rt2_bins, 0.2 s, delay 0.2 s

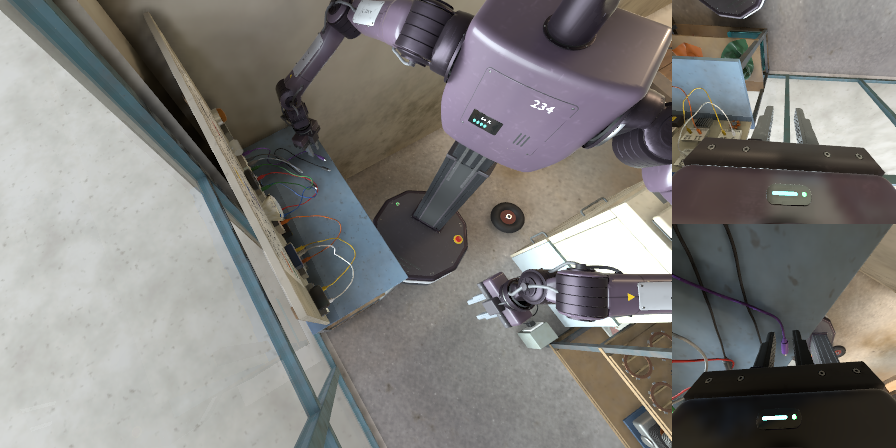R 149 -532 33, -1 20 -98, -100 -4 0, 24. L 407 196 284, 26 -14 -96, 48 88 0, 30. Base. Camera 632 -44 1125, -24 -21 -95, -56 83 -4

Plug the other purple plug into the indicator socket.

0 128 127 129 128 128 128 184 128 128 128 128 128 128 186 128 128 128
